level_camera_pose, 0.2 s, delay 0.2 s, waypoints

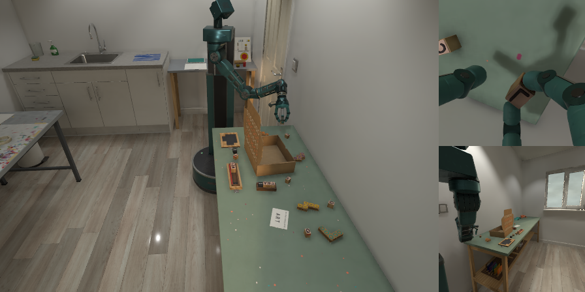R 432 854 1604, 9 97 -24, 19 22 96, 38, tips 0 -36 152, 19 11 155, -20 11 155. Base. Camera 929, 0 55 83, 100 1 0
R608714651509597476519522596038t500500500i500500500m500500500 B500500500

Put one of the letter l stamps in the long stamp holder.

R591710660520595475504524597023i494497498m508495497
